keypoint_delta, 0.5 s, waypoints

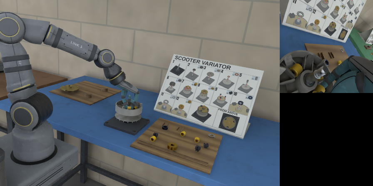R -8 365 884, 1 100 0, 100 -1 6, 3, tips 13 28 105, 13 49 106, 6 37 54. Base. Camera 456, 3 32 95, 100 -9 0

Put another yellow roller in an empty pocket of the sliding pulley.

R500502501496501498505501499t500498500i500502500m500500501 B500500500
